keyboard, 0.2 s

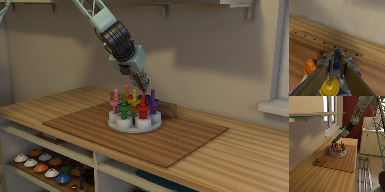R -8 370 1505, 29 70 65, 92 0 -40, 13. Base. Camera 1423, 0 27 96, 100 0 0

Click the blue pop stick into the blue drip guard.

> f17 x13
